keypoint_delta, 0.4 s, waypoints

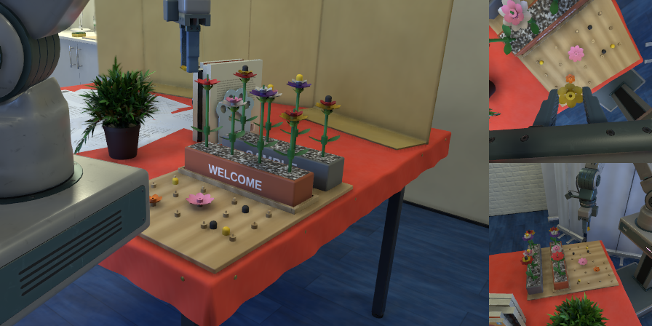R -97 148 927, 0 100 0, 35 0 -94, 33. Base. Camera 442, 1 34 94, 100 -4 0

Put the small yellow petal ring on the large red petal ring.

R512520615506499497503499505 B500500500
